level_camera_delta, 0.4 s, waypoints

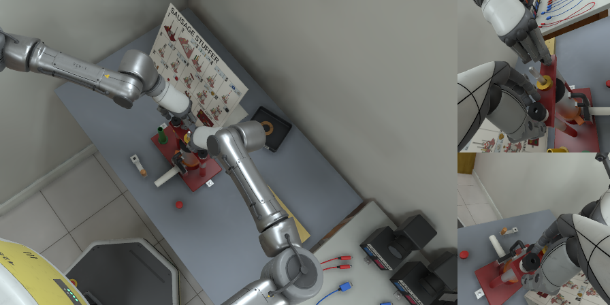R -3 1080 347, 1 100 1, -94 1 35, 23, tips 14 24 134, 16 78 135, 7 47 80, -11 43 71. L -88 1079 449, -2 100 0, -93 -2 36, 38, tips 14 -24 134, 26 -77 135, 7 -78 135, -11 -44 71. Base. Camera 1340, 6 95 31, 100 -7 0

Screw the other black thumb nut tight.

R497499500498403501499t500502500i500498500m500500500r500500500 L500500500501405498499t500498500i500502500m500501500r500500500 B500500500
